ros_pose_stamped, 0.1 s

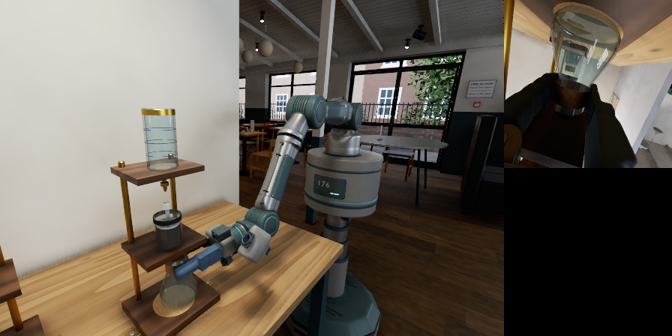R 915 -37 111, 97 -17 -14, 17 98 0, 48. Camera 1161 359 456, -76 -61 -25, -63 78 1
pose: {position: {x: 0.9149, y: -0.0373, z: 0.1107}, orientation: {x: 0.066, y: 0.753, z: -0.057, w: 0.652}}
gripper: {position: 0.0480}

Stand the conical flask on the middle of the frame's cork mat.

pose: {position: {x: 0.9253, y: -0.0398, z: 0.1119}, orientation: {x: 0.066, y: 0.753, z: -0.056, w: 0.652}}
gripper: {position: 0.0383}
